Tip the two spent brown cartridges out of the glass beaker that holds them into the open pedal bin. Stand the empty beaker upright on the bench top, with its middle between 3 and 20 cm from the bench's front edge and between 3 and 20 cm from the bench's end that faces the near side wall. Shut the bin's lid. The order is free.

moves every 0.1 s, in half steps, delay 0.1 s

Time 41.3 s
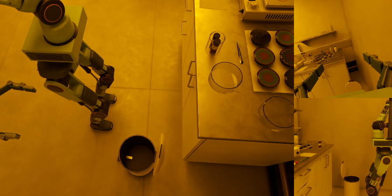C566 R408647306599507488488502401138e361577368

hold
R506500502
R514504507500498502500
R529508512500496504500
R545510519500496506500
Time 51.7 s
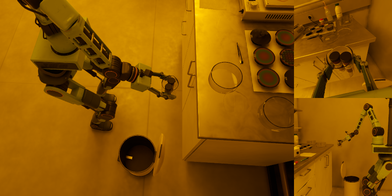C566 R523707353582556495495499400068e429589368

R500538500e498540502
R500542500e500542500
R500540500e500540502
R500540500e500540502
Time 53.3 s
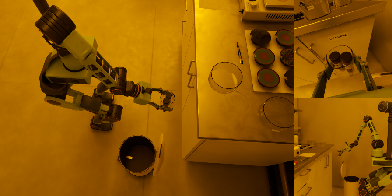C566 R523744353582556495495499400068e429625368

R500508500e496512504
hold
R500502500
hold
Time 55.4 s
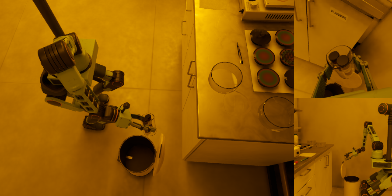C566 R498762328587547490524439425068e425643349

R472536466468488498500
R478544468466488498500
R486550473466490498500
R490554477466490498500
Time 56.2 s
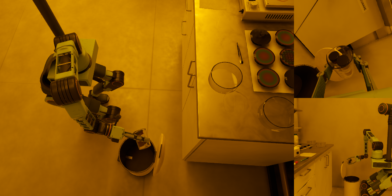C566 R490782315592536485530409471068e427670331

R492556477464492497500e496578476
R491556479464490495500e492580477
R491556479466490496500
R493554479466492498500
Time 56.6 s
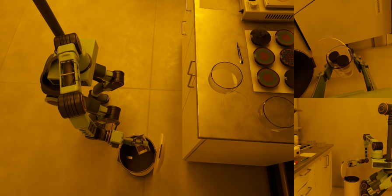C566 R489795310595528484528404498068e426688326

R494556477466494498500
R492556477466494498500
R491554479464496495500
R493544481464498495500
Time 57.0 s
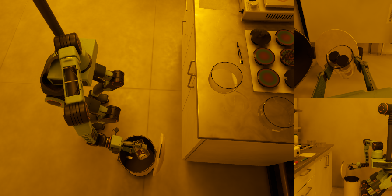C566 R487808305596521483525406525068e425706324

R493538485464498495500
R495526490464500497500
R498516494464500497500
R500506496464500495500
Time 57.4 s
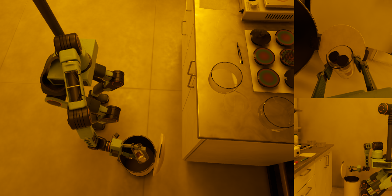C566 R486816302597512481520416551068e423721325

R500502498464502495500
R500498500464502495500
R500498502466500496500
R500500500466500496500
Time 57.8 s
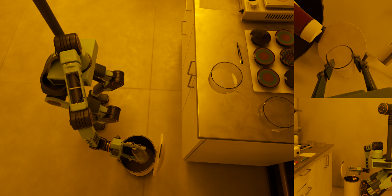C566 R486817301598503478518433572068e422728326

R500500500468502496500
R500498500476502496500
R500498500482500497500
R498500500490500499500
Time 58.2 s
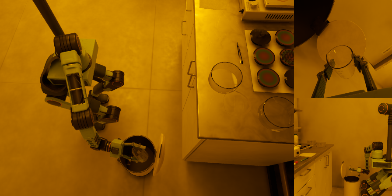C566 R486817301597495478517450585068e422734328

R498500500496500500500
hold
hold
hold
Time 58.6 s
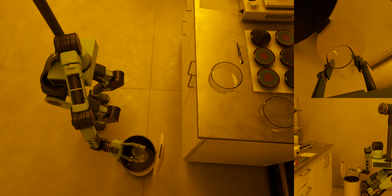C566 R486817301597493479516454588068e422735328

R500492502504500500500
R500482504510498501500
R498466504518498503500
R494454506524496504500
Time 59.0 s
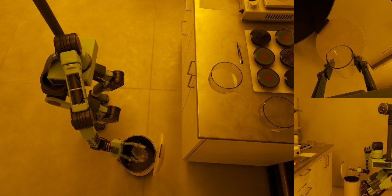C566 R486815302597494479516451586068e422732327

R491440509530496504500
R491434509534494506500
R493432510536494507500e511404493
R491430509536494505500
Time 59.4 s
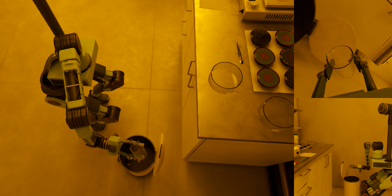C566 R484802303598503480517434573068e423713324

R491428511536494505500
R491428511538494505500
R493430512538494505500
R493432510536496507500
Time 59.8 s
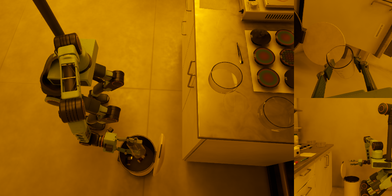C566 R482787306598513486518417553068e424692324

R497432510536496507500
R503432512536498507500
R517436515536500507500
R529436516536502507500
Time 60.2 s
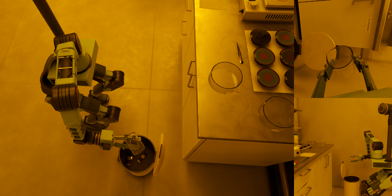C566 R481772308597521492523407528068e424672330

R539440517535506509500
R549440519535506511500
R551442520533506510500
R551442518533508508500
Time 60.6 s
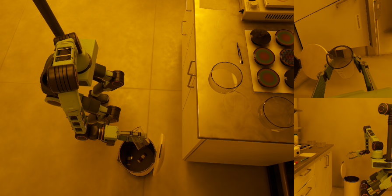C566 R489759313595530496530405501068e428654341

R551442520535508509500
R551444520535508511500
R551442520533508510500
R551442520533506510500
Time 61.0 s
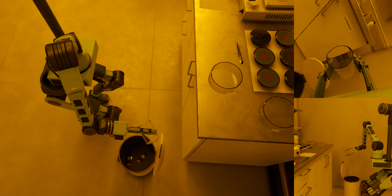C566 R501746317592538499537411474068e430640354

R551440520535508509500
R551442520537508511500
R549442519535508511500
R551440522535508511500
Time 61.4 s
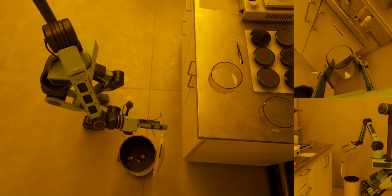C566 R512734321589545505542424450068e430632366

R549442521535508509500
R549442519535508509500
R547438517535508511500
R543434513535510511500
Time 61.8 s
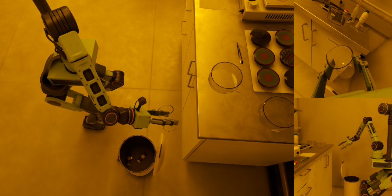C566 R523721326586550513544444429068e431627373

R540432505533512510500
R538428503533514512500
R540434501531514512500
R548442499527512510500
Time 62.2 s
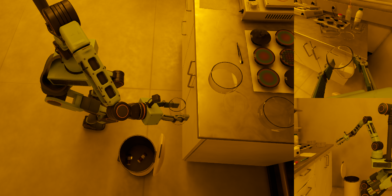C566 R532706327582554520541468415068e432626377

R562458496524510508500
R575472495520510505500
R587486494516508505500
R595496495514508503500
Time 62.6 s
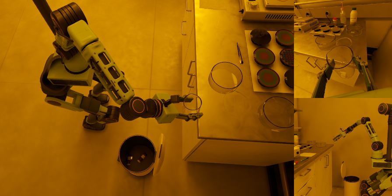C566 R545696327579556523536488408068e438629376

R595502495512506503500
R589506494510506501500
R577514495506506500500
R564522497504504500500
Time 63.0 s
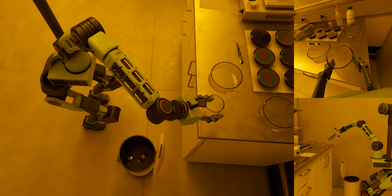C566 R565696325578557525533498405068e451640370

R546526497
R528528496502502498500
R514524497
R506518498
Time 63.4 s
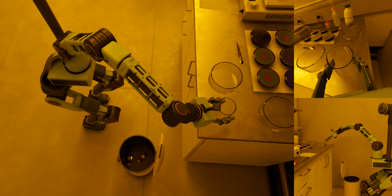C566 R576702325578557525531500405068e459649367

R502510500
R500506500
hold
hold
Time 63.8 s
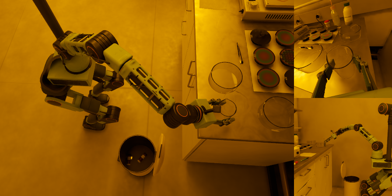C566 R577704325578557525531500405068e460650367

hold
R500502500500500500536
hold
hold
hold
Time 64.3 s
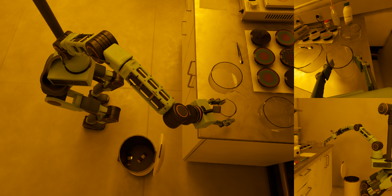C566 R577705325578557525531500405080e460650367

hold
hold
R498500498
R490494495
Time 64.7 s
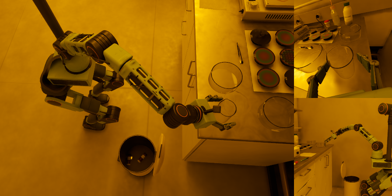C566 R577705325578557525531500405104e460650367

R480486495
R463474489
R447466484498498502497
R429466483494496502500
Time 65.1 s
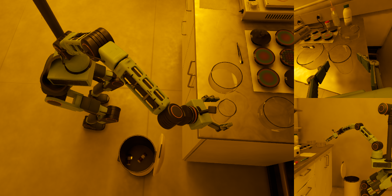C566 R571701323578557525531500405104e456647367

R415472482488496499494
R405484485480494499500
R403500489474492500496
R400510491470490500500
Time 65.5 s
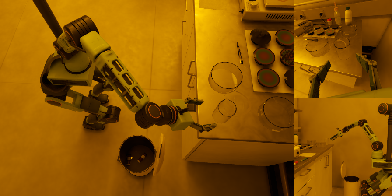C566 R552696319578559521534488407096e445636370

R399518489468488502495
R407528489468488502500
R419542488470488502495
R435560487470488504500
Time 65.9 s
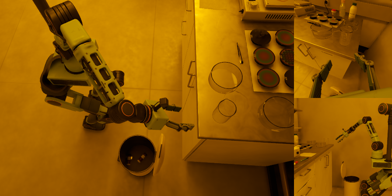C566 R531701317577562512541466415087e433627377

R447578484470486506494
R457588483470486506500
R461596481470486506494e511512483
R465598484470488506500
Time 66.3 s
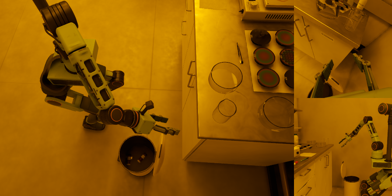C566 R519718314575566505550449430076e430626376

R467598484470488506494
R461598481472486506500
R463596483471486508495
R465596486471486510500
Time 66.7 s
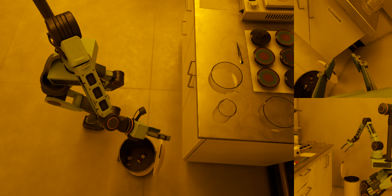C566 R511740310572569498558438448065e432630370

R465596484473484510495
R463598483473484510500
R463594483473486510497
R467584486475488508500
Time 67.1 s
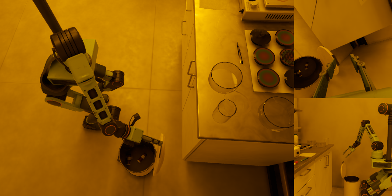C566 R503761307568573491568433469055e435637360

R475570488479488507500
R482550493486492505500
R488530495492496503500
R494512498496498502500
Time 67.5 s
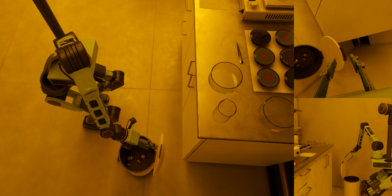C566 R498775304566574486572433483054e438645353

hold
hold
hold
R506508498
R516520497
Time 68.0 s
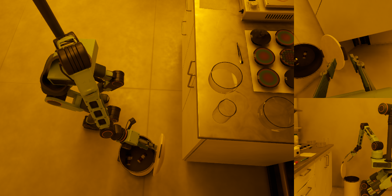C566 R498776304565574486573433484054e438646352

R528536496500498500500
R537546493500496500500
R539546493
R534540494
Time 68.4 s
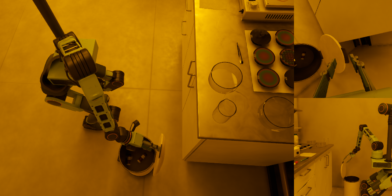C566 R504783303565574487573433485054e442653349

R526532496
R516522497
R496508500
R476504504498500498500
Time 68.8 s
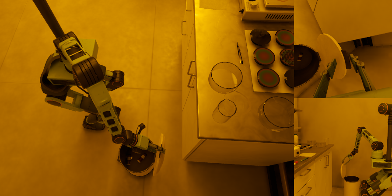C566 R509790302565574487573433485054e447660346

R455500507498500496500
R439502510498500494500
R429504513499500492500
R419510516499500492500
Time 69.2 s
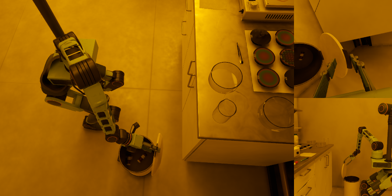C566 R501791304568572486571431486054e443659345

R411518518499500492500
R409526518499498490500
R407536517499498490500e447542454
R406544519499500490500
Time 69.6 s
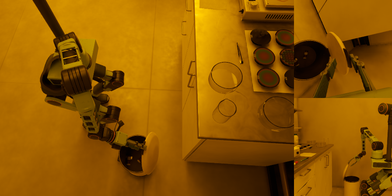C566 R482794307573567485566426487054e435662338

R413552518499500490500
R415560516499500490500
R421568516497500490500
R429572515497500490500
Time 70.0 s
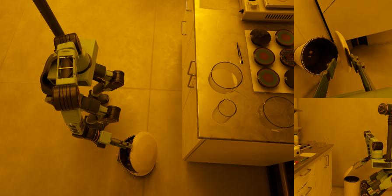C566 R462805311578560484559420488054e423677328

R437580514499500490500
R447584510499500490500
R461584509499500492500
R470580506499500492500
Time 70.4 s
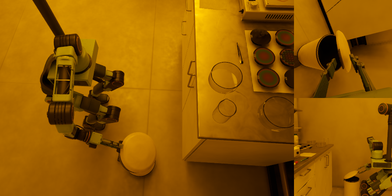C566 R449822314583553483552415490054e411700321

R480570505498500494500
R486558503498502496500
R492546501498502498500
R494536500
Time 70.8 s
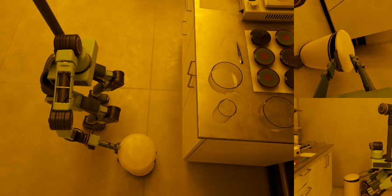C566 R444838315586548483547412491054e403719322

R498526500500500500500
R500520500
R500514500
R500512500
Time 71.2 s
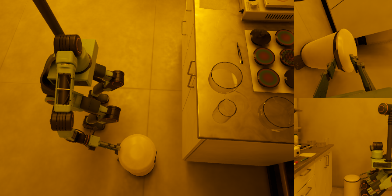C566 R443844315587547483546412491054e401726323

R500510500
R500508500
R500508500
R500508500
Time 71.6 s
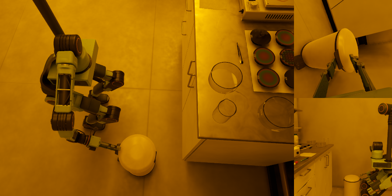C566 R443846315586547483546412491054e401728324

R500508500
R500508500
R500506500
R500504500
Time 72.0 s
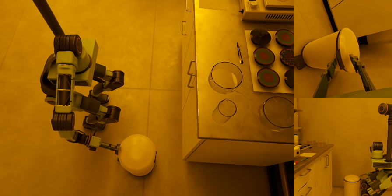C566 R443848315586547483546412491054e401730324

hold
hold
hold
R492496501
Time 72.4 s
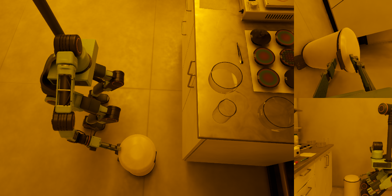C566 R443849315586547483546412491054e401730325

R482490505500500500510
R468478506
R457466509500500500529
R451452511
